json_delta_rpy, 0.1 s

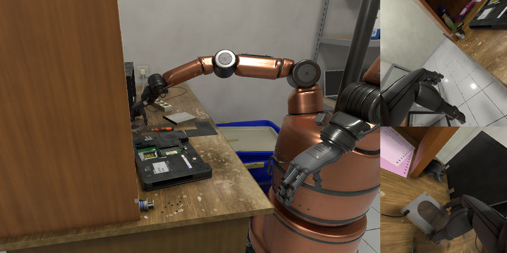R 678 -456 42, 0 -1 -100, 69 -72 1, 46, tips 13 0 105, 12 78 106, 6 37 53, -9 36 47. L 438 302 147, -1 0 -100, -100 0 1, 81, tips 13 10 103, 18 -89 104, 3 -89 105, -11 -90 102. Camera 803 627 483, -30 -86 -40, -94 33 0

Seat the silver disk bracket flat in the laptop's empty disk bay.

{"right": {"position": {"x": 2.0, "y": 9.7, "z": -0.6}, "grip": 0.37}}
